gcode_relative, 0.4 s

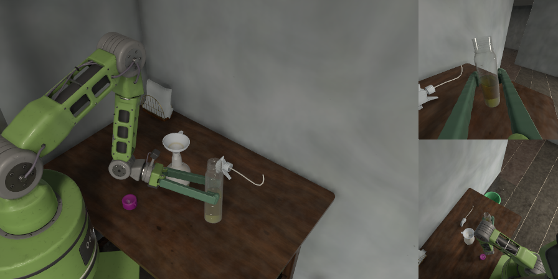R 593 164 176, 94 -24 -25, -18 -95 24, 61. Camera 489 -709 1170, 8 75 -66, 99 -10 0

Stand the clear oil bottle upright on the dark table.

G91 G1 X36.3 Y-18.0 Z-34.8 A10.2 B-2.0 C-1.6 S49.9
